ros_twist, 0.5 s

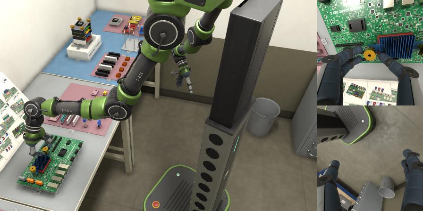R 293 -378 799, -26 18 -95, 83 -46 -31, 126, tips 0 -75 146, 12 74 147, -12 74 147. L 520 493 943, 5 -16 -99, -13 98 -17, 33, tips 0 26 145, 12 -24 147, -12 -23 147. Base. Camera -332 883 2000, 39 -60 -70, -83 -56 2

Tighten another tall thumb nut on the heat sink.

right_twist: {linear: {x: -0.002, y: 0.000, z: 0.000}, angular: {x: 0.00, y: 0.00, z: 0.00}}
right_gripper: {position: 0.126}
right_thumb: {thumb_x: 0.000, thumb_y: 0.000, thumb_z: 0.000}
right_index: {index_x: 0.000, index_y: 0.000, index_z: 0.000}
right_middle: {middle_x: 0.000, middle_y: 0.000, middle_z: 0.000}
left_twist: {linear: {x: -0.006, y: -0.002, z: 0.002}, angular: {x: 0.01, y: 0.01, z: 2.04}}
left_gripper: {position: 0.030}
left_thumb: {thumb_x: 0.000, thumb_y: -0.003, thumb_z: 0.000}
left_index: {index_x: 0.000, index_y: 0.000, index_z: 0.000}
left_middle: {middle_x: 0.000, middle_y: 0.000, middle_z: 0.000}
cmd_vel: {linear: {x: 0.000, y: 0.000}, angular: {z: 0.002}}
